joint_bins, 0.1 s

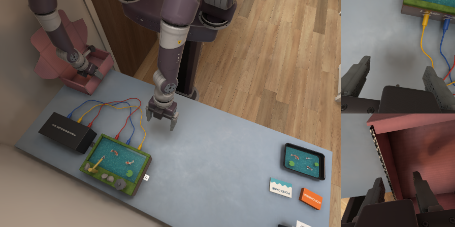R joints 20 55 29 89 -14 22 -8, 339 -315 60, -27 0 -96, 3 -100 -1, 51. L joints -8 34 35 94 -34 3 41, 479 139 158, 25 0 -97, 0 -100 0, 94. Torso joints 843. Base. Camera 712 283 827, -38 -17 -91, -40 92 0

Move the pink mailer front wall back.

127 128 129 127 125 128 132 30 128 128 128 128 128 128 128 255 128 128 128 128
